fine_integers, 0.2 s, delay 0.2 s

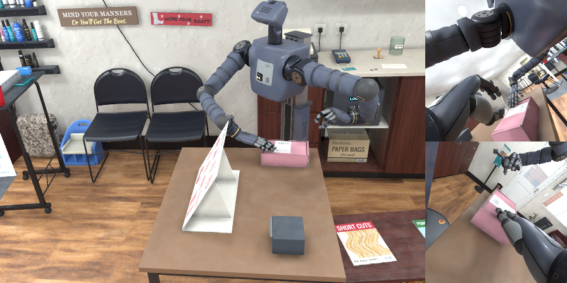R 345 182 837, -13 14 -98, -71 68 19, 30, tips 56 104 74, 26 144 97, 4 154 102, -18 145 98, -40 123 85. L 62 332 961, 75 -40 -53, -47 25 -85, 25, tips 15 -26 124, 24 -67 125, 7 -67 125, -10 -41 66, -22 -39 59. Base. Camera 1363 1427 1828, -46 -73 -49, -82 56 -6
34486,18165,83697,11933,-28205,-2716,3000,5589,10363,7442,2634,14372,9693,435,15353,10169,-1777,14457,9762,-4023,12313,8490,6247,33196,96093,-12318,20405,-11304,2542,1531,-2625,12398,2383,-6651,12533,652,-6682,12535,-980,-4059,6551,-2162,-3923,5940,0,0,0

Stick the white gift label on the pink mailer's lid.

34997,17922,83478,11838,-28320,-2550,2620,5512,10382,7449,2625,14368,9699,327,14573,10957,-1776,14447,9704,-4023,12310,8494,6298,33196,96090,-12324,20412,-11300,2544,1495,-2604,12410,2409,-6628,12545,651,-6700,12542,-982,-4051,6504,-2138,-3923,5914,4,0,0
